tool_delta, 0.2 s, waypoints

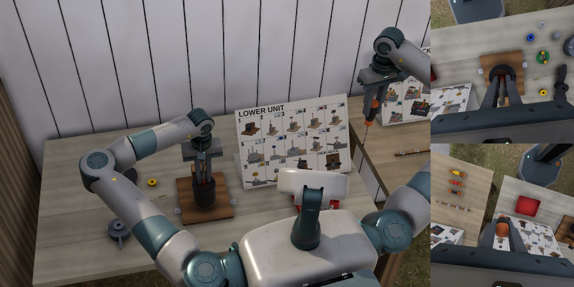R 472 1087 1242, -1 100 0, -95 -1 -31, 29. L -80 1291 1145, 0 100 1, -98 0 -17, 20. Camera 2287, -2 70 71, 100 3 0

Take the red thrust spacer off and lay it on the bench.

R500500500500500500471 L500500489500500500480
